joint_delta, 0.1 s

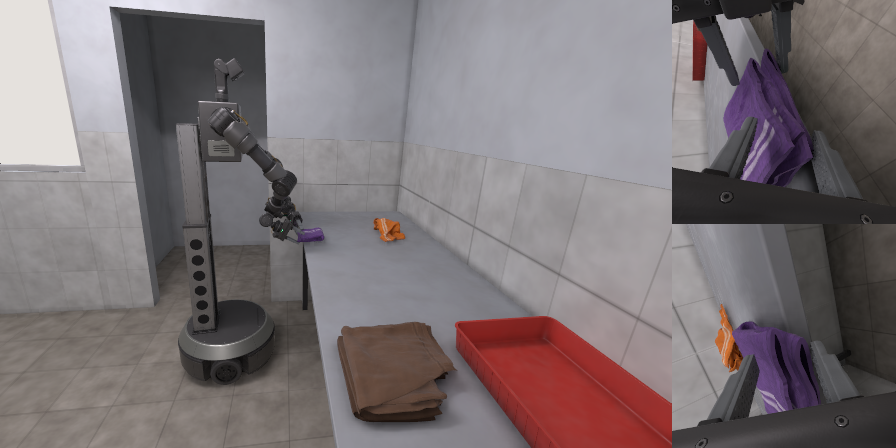R joints 47 1 -134 78 -61 -96 111, 424 -137 20, 87 -14 -47, -46 8 -88, 52. L joints 44 16 -118 66 19 7 -35, 442 -37 19, 26 -85 -47, -13 45 -88, 52. Torso joints 935. Base. Camera 186 -1798 638, 25 92 -30, 97 -24 4

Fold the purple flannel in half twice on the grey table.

R498502502501500497499500 L500503499504501499499500 B500500500
